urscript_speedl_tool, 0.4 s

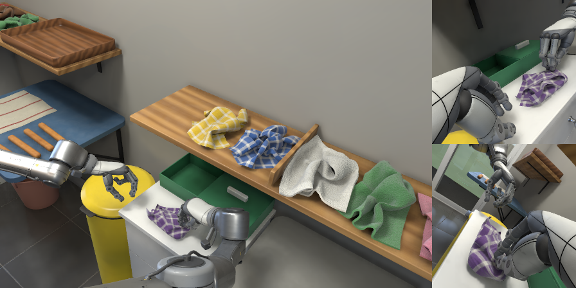R -37 855 706, -27 93 26, -66 -37 65, 0, tips 19 50 132, 26 59 135, 7 56 134, -11 47 60. L -243 832 797, 35 91 -23, -84 19 -50, 20, tips 16 -33 134, 25 -69 135, 7 -69 135, -11 -43 71. Base. Camera 1637, 4 60 80, 100 -7 0

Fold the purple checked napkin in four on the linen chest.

speedl(in_tool([0.000, 0.000, 0.000, 0.00, 0.00, 0.00]), a=5) # right
rq_move(255) # right
set_thumb([0.000, 0.000, 0.000]) # right
set_index([0.000, 0.000, 0.000]) # right
set_middle([0.000, 0.000, 0.000]) # right
set_ring([0.000, 0.000, 0.000]) # right
speedl(in_tool([0.034, -0.041, 0.023, -0.08, 0.24, -0.31]), a=5) # left
rq_move(205) # left
set_thumb([0.000, 0.000, 0.000]) # left
set_index([0.000, 0.000, 0.000]) # left
set_middle([0.000, 0.000, 0.000]) # left
set_ring([0.000, 0.000, 0.000]) # left
set_base([0.000, 0.000, 0.000])
